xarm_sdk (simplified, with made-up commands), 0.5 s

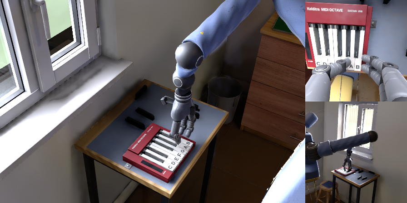R 580 -52 64, -7 3 -100, 20 -98 -4, 28, tips 0 -26 177, 15 24 178, -15 25 178. Base. Camera -26 773 1098, 52 -56 -65, -72 -69 2
arm.set_servo_cartesian([579.9, -51.7, 63.7, -177.7, 3.8, 11.7])
arm.set_gripper_position(158)
arm.move_thumb(0.0, -26.0, 177.0)
arm.move_index(15.2, 24.5, 178.4)
arm.move_middle(-15.2, 25.2, 178.1)
base.move(0.0, 0.0, 0.0)

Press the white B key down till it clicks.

arm.set_servo_cartesian([605.4, -35.8, 46.2, -172.2, -0.3, 11.5])
arm.set_gripper_position(159)
arm.move_thumb(0.0, -25.3, 176.9)
arm.move_index(15.2, 24.9, 178.3)
arm.move_middle(-15.2, 25.3, 178.0)
base.move(0.0, 0.1, 0.0)
